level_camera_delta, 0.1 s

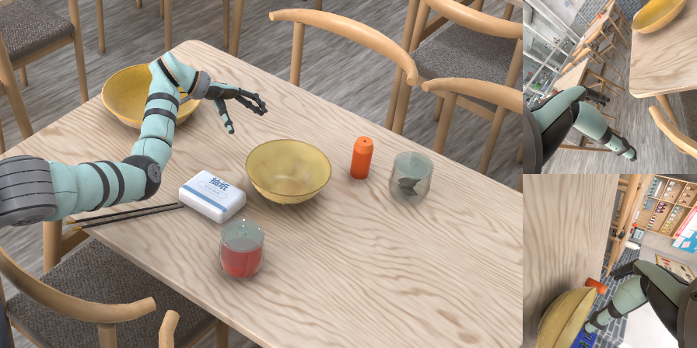R 28 1137 1462, 64 51 -57, 67 0 74, 81, tips 13 -11 103, 18 89 104, 4 90 105. L -567 1116 1290, 0 100 0, 5 0 -100, 81, tips 13 10 103, 18 -89 104, 3 -90 105. Camera 1258, 4 66 75, 100 -5 0

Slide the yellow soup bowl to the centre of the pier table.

R492469509500500500500t500500500i500500500m500500500
